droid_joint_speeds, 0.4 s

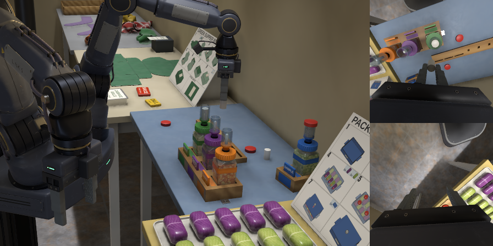R joints 37 7 2 86 -17 75 -19, 353 -502 237, 0 0 -100, 24 97 0, 76. L joints -49 41 -66 80 17 77 -3, 504 204 239, 0 0 -100, -18 98 0, 20. Torso joints 502. Base. Camera 727 -1217 742, -22 90 -39, 97 25 3

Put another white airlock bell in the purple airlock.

[0.00, 0.00, 0.00, 0.00, 0.00, 0.01, 0.00, 0.31, -0.31, 0.13, 0.03, -0.09, 0.08, 0.13, 0.36, 0.86, -0.002, 0.000, 0.000, 0.000]
